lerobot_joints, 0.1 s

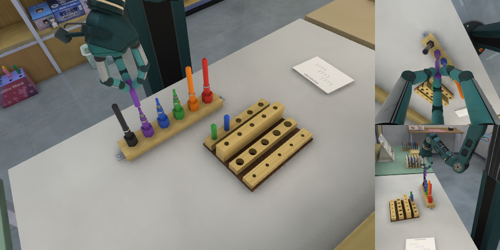R joints 48 9 120 -14 -91 -163, 315 -300 208, 0 0 -100, -35 94 0, 8, tips 0 -12 152, 12 7 152, -11 6 152. Torso joints 817. Camera 746 -411 546, -56 31 -77, 59 80 -11
{"j1.pos": 47.8, "j2.pos": 9.3, "j3.pos": 120.0, "j4.pos": -14.0, "j5.pos": -91.3, "j6.pos": -163.3, "grip.pos": 6, "thumb_x.pos": 0.0, "thumb_y.pos": -11.7, "thumb_z.pos": 151.8, "index_x.pos": 11.6, "index_y.pos": 6.7, "index_z.pos": 152.2, "middle_x.pos": -10.8, "middle_y.pos": 6.2, "middle_z.pos": 152.1, "t1.pos": 817.3}

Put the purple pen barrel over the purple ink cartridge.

{"j1.pos": 47.7, "j2.pos": 9.0, "j3.pos": 119.9, "j4.pos": -14.1, "j5.pos": -90.9, "j6.pos": -163.1, "grip.pos": 0, "thumb_x.pos": 0.0, "thumb_y.pos": 0.2, "thumb_z.pos": 145.9, "index_x.pos": -4.5, "index_y.pos": -1.8, "index_z.pos": 142.7, "middle_x.pos": 4.9, "middle_y.pos": -3.0, "middle_z.pos": 141.9, "t1.pos": 817.3}
